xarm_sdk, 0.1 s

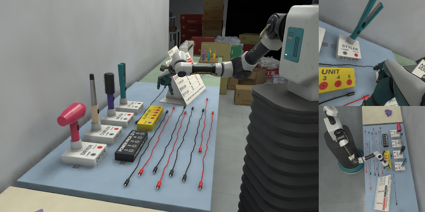R 416 -605 937, -4 -9 -99, 54 -84 6, 72, tips 15 -12 123, 15 106 124, 6 43 74, -10 40 66, -21 39 60. Base. Camera 628 855 1379, -12 -93 -34, -99 12 0
arm.set_servo_cartesian([415.6, -605.3, 937.0, 176.8, 5.1, 32.8])
arm.set_gripper_position(635)
arm.move_thumb(15.1, -12.3, 123.0)
arm.move_index(15.5, 105.5, 123.8)
arm.move_middle(5.9, 43.4, 73.9)
arm.move_ring(-10.1, 40.2, 66.4)
arm.move_little(-21.5, 39.2, 59.8)
base.move(0.0, 0.0, 0.0)

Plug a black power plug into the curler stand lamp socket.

arm.set_servo_cartesian([408.7, -604.3, 936.2, 179.2, 4.1, 29.0])
arm.set_gripper_position(634)
arm.move_thumb(14.9, -12.0, 123.1)
arm.move_index(15.7, 105.6, 124.2)
arm.move_middle(5.9, 43.3, 73.8)
arm.move_ring(-10.1, 40.3, 66.3)
arm.move_little(-21.2, 39.3, 59.8)
base.move(-0.1, -0.1, 0.0)
